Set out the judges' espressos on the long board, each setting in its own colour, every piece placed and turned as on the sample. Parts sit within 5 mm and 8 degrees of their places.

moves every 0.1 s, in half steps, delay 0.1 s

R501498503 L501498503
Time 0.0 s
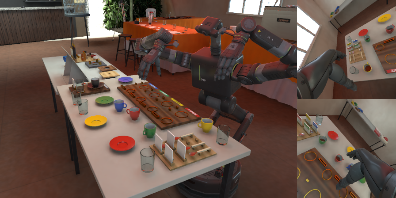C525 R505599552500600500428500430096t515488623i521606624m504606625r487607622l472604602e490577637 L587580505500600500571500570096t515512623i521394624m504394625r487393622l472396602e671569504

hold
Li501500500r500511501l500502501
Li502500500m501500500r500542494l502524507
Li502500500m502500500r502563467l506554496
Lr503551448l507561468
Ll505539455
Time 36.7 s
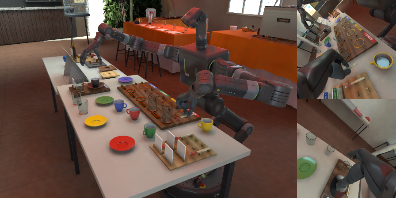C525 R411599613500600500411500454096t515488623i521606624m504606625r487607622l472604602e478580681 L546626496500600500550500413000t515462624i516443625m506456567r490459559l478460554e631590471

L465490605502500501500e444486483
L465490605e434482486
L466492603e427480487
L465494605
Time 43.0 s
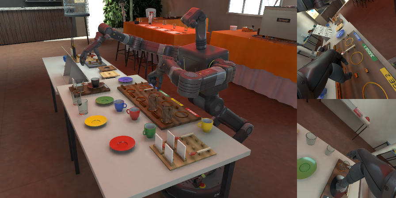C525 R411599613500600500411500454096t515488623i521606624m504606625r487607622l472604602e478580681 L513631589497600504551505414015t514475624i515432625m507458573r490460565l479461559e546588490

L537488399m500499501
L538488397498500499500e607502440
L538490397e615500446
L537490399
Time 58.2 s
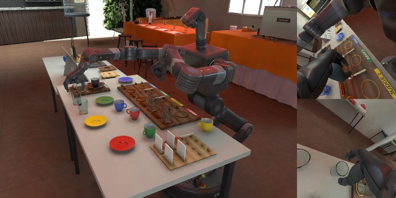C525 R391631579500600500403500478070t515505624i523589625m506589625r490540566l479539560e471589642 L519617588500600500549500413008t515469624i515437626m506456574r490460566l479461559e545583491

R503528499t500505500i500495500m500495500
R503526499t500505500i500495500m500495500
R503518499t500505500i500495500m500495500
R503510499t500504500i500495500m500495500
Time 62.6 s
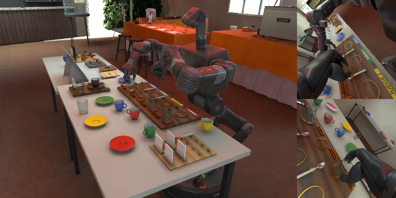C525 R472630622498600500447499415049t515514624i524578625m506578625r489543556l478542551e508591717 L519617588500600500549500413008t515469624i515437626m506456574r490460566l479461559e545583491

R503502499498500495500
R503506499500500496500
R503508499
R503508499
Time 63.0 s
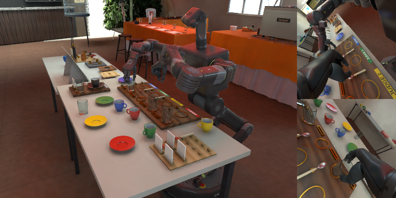C525 R472631622501600499447500415049t515514624i524578625m506578625r489543556l478542551e508591717 L519617588500600500549500413008t515469624i515437626m506456574r490460566l479461559e545583491

R503506499
R503504499
R503502499
hold
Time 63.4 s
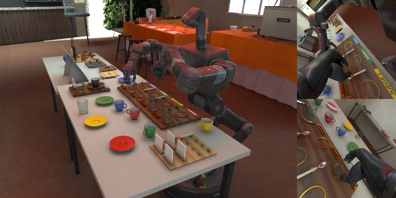C525 R472633622501600500447500415049t515514624i524578625m506578625r489543556l478542551e508591717 L519617588500600500549500413008t515469624i515437626m506456574r490460566l479461559e545583491

hold
R502498501
hold
Rt501510499i499495499m500496499 L503498497t500503501i500497500
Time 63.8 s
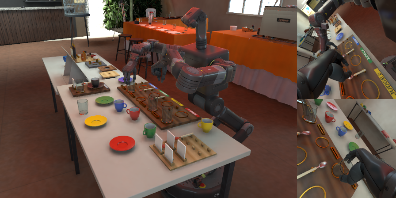C525 R472634622501600500447500415049t515514624i524578625m506578625r489543556l478542551e508591717 L519617588500600500549500413008t515469624i515437626m506456574r490460566l479461559e545583491

Rt500503500i500498500m500499500 L503498488t500505501i500495500
R501496498t500499500i500501500m500501500 L504500476
Rt500499500i500501500m500501500 L504500454500496500500t500503500
R503494499t500498500i500502500m500502500 L503502434500490500500
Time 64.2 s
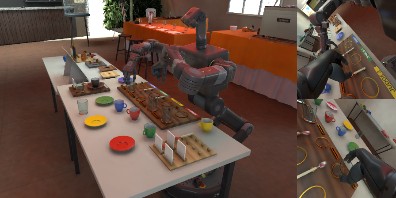C525 R472633622501600500447500415052t515512624i524579625m506579625r489543556l478542551e508591717 L520618585500600500549500413014t515473625i515433626m506456574r490460566l479461559e547584489

R503488499t500498500i500503500m500503500 L504504413502480501500
R503478499t500495500i500506500m500506500r500499502l500499501 L504504400502472501500
R503460499t500492500i500510500m500509500r501497503 L506502392500466500500
R504444502m500508500r500499506l501498505 L504502391500462500500e605502450
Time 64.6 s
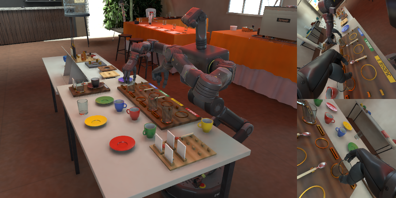C525 R472630622501600500447500415060t515509625i524584625m506584625r490542557l478541551e508591717 L520619566500600501563501422015t515474625i515432626m506456574r490460566l479461559e562587477

R502440512499500502500r500499504l501499504 L504504391500462500500
R500446522 L504504391500460500500
R502462522r500501504l501499503 L506504392499462502500
R501476518r500501504 L504504391499460502500
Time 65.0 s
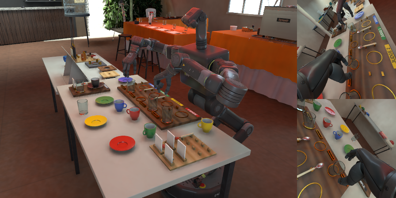C525 R472619625500600499447499415072t515503625i524590625m506590625r490540561l478540556e509590717 L520620543499600501582501443015t515474625i515432626m506456574r490460566l479461559e585589468

R501488509502500501500l501499503 L504504391500460500500
Rr500500502l500500502 L504502391500462500500
Rr500499501 L503504389498462499500
L502504390497462501500
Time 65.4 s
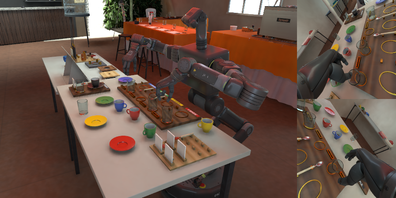C525 R471617627500600500447500416073t515503624i524590625m506590625r490541566l479539559e510590718 L521621519498600501595502469015t515474625i515432626m506456574r490460566l479461559e605591466

L503504393499460502500
L504504391499460502500
L502506390500462500500
L502506390500462500500
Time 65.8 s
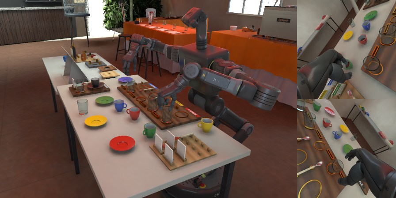C525 R472617627500600500447500415073t515503624i524590625m506590625r490540566l479539559e510590718 L521622499498600501600502494015t515474625i515432626m506456574r490460566l479461559e617591467

L501506392499460502500
L502506395497460501500e520494504
L503506393497462501500
L502508390499462502500
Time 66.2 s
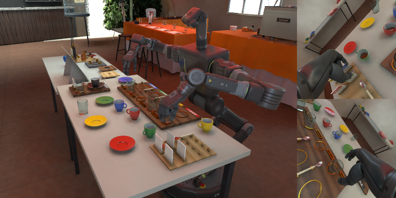C525 R472617627500600500447500415073t515503624i524590625m506590625r490540566l479539559e510589718 L522624476497600500597503522015t515474625i515432626m506456574r490460566l479461559e623591469

L503512393500464500500
L503512399498468499500
L502514412497478501500
L500516426497486501500
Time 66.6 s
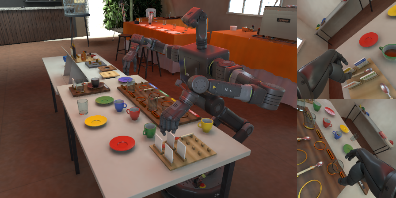C525 R472617626500600500447500415073t515503624i524590625m506590625r490540566l479539559e510589718 L522626451497600499587503549015t515474625i515432626m506456574r490460566l479461559e623592469

L502518453
L500516478
L500510494
hold
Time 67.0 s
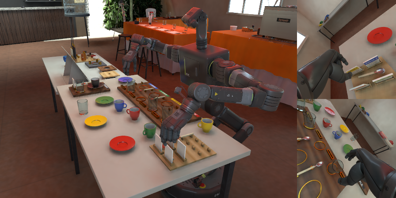C525 R472617626500600500447500415073t515503624i524590625m506590625r490540566l479539559e510589718 L522630442497600498585503552015t515474625i515432626m506456574r490460566l479461559e622593468

hold
L501498503
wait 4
R499500502 L499498502
L498498504
hold
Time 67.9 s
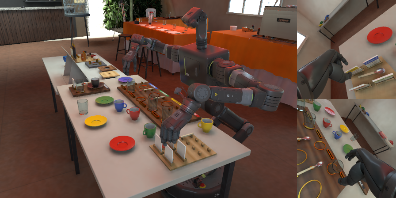C525 R472617626500600500447500415073t515503624i524590625m506590625r490540566l479539559e510589718 L522631442497600498585504552015t515474625i515432626m506456574r490460566l479461559e622593468

hold
hold
L501508503t500494500i500506500
L503518503
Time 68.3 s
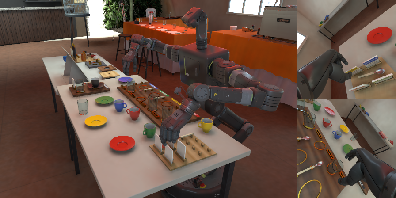C525 R471617627500600500447500415073t515503624i524590625m506590625r490540566l479539559e510589718 L522631442497600498585504552015t515474625i515432626m506456574r490460566l479461559e622593468

L504524502t500494500i500506500
L502524501t500495500i500507500
L500520500t500495500i501506500
L500512500t500495500i501507500
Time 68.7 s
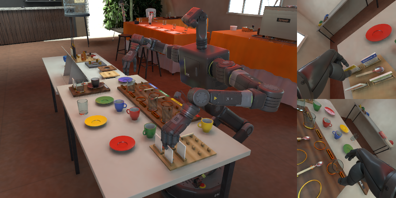C525 R471617627500600500447500415073t515503624i524590625m506590625r490540566l479539559e510589718 L523636443497600498585503552004t515467625i516441626m506456574r490460566l479461559e622594469

L499506502t500495500i501507500
L501502503t500495500i501506500
Lt500494500
Lt501496498i501506498
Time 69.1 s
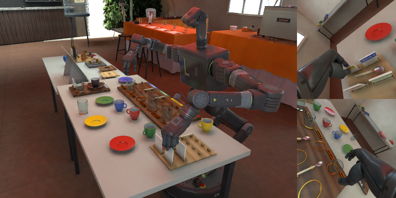C525 R471617627500600500447500415073t515503624i524590625m506590625r490540566l479539559e510589718 L522637443497600498585504552000t515462625i517446626m506456574r490460566l479461559e622594469

L500500500t501494497i501507497m500500497r500500497l500500498
Lt501493497
Li500503499m500500497r500500497l501500497
Lm500500497r500500497
Lm500500497r500500497l500500498
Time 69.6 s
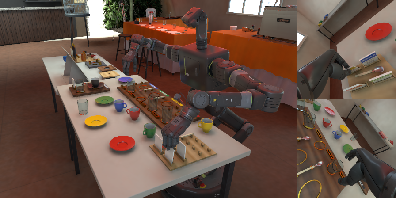C525 R471617627500600500447500415073t515503624i524590625m506590625r490540566l479539559e510589718 L522638443497600498585504552000t515464625i517450625m506456571r490460563l479461557e622594469

hold
L500496500m500500497r500499498l500499498
L502488501
L502476501
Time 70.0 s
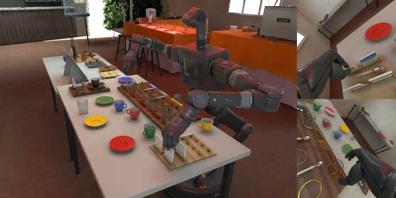C525 R471617627500600500447500415073t515503624i524590625m506590625r490540566l479539559e510589718 L522638443497600498585504552000t515464625i517449625m506456568r490460560l478460555e622594469

L501456503
L500436506
L495418517
L493408534e484480496
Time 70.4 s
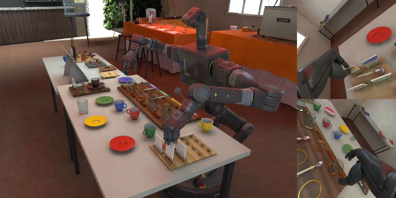C525 R471617627500600500447500415073t515503624i524590625m506590625r490540566l479539559e510589718 L522629443497600498585504552000t515464625i517449625m506456566r490459560l479460554e622593468

L488408551
L485416567
L482430581500500500500
L480442589499500502500
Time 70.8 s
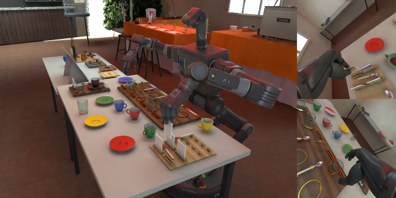C525 R471617627500600500447500416073t515503624i524590625m506590625r490540566l479539559e510589718 L520611453497600498585504552000t515464625i517449625m506456566r490459560l479460554e617589467

L478454595
L477462599e447478498
L476470600e444478499
L477476603500500500500e439478501
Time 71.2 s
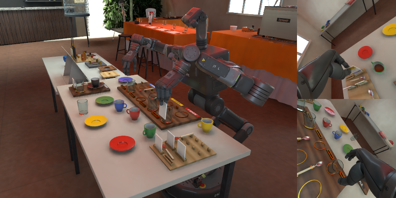C525 R471617627500600500447500415073t515503624i524590625m506590625r490540566l479539559e510589718 L516601470496600497585505552000t515464625i517449625m506456566r490459560l479460554e608585467

R500498500 L476480605499500502500e433476505
L477486603e429472510
L476488605
L476494605
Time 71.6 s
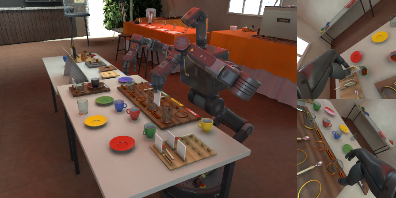C525 R471617627500600500447500415073t515503624i524590625m506590625r490540566l479539559e510589718 L510597492495600497585506552000t515464625i517449625m506456566r490459560l479460554e594580468

L476494605
L477498603499500502500e415468534
L476502605e423452540
L476506605e430442549
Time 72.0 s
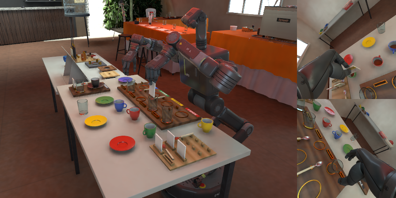C525 R471617627500600500447500415073t515503624i524590625m506590625r490540566l479539559e510590718 L505596514495600497585506552000t515464625i517449625m506456566r490459560l479460554e575574473

L478512601e429446557
L478516601e428458559
L478526601e431458567
L480534596501500503500e433468572
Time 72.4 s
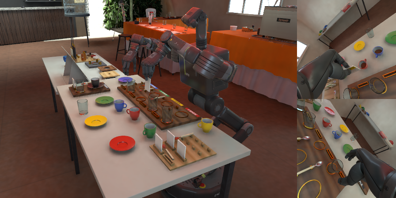C525 R471617627500600500447500415073t515503624i524590625m506590625r490540566l479539559e510589718 L499599539494600496585507552000t515464625i517449625m506456566r490459560l479460554e560563485

L481546587e433492568
L484560582e432512565
L487574568
L489582552499500502500
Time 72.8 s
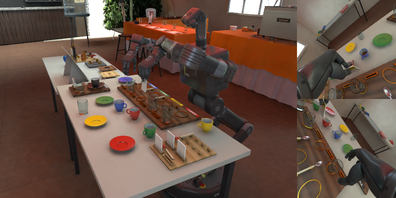C525 R471618627500600500446500416073t515503624i524590625m506590625r490540566l479539559e510590718 L495607557494600496585508552000t515464625i517449625m506456566r490459560l479460554e545560499

L496580531
L499568517
L502548505
L502528501
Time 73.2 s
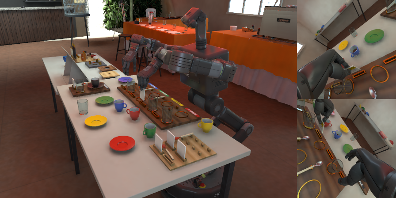C525 R471618627500600500447500415073t515503624i524590625m506590625r490540566l479539559e510590718 L492625567493600495585508552000t515464625i517449625m506456566r490459560l479460554e537568506

L503512499
hold
hold
hold
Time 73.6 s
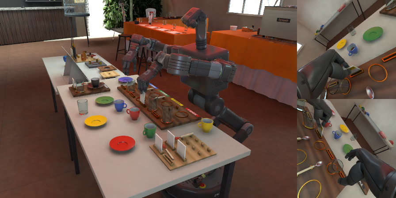C525 R471618627500600500447500415073t515503624i524590625m506590625r490540566l479539559e510590718 L492630567493600495585508552000t515464625i517449625m506456566r490459560l479460554e536571506

hold
hold
L503496497
hold
L503498497
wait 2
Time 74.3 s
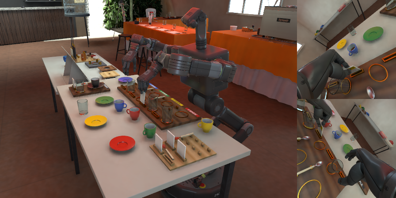C525 R471618627500600500447500416073t515503624i524590625m506590625r490540566l479539559e510590718 L492629567493600495585508552000t515464625i517449625m506456566r490459560l479460554e536571506

hold
L501500498506496492500
L499502497511492485500e501504498
L499504497507494488500
L500506500
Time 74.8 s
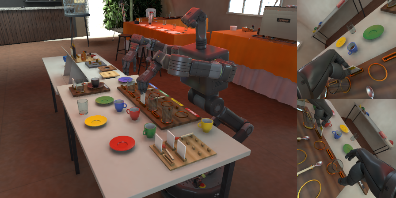C525 R471618627500600500447500415073t515503624i524590625m506590625r490540566l479539559e510589718 L492630567499600499583502555000t515464625i517449625m506456566r490459560l479460554e536572505

L502508501
L503506499
L503506499
L503508499
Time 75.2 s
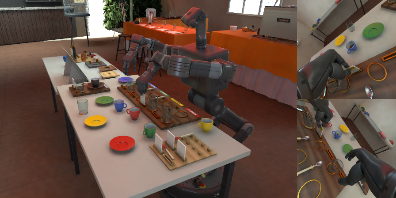C525 R471618627500600500447500415073t515503624i524590625m506590625r490540566l479539559e510589718 L492632567501600500583499556000t515464625i517449625m506456566r490459560l479460554e536572506

L503508499
L503506499
L503504499
L503504499
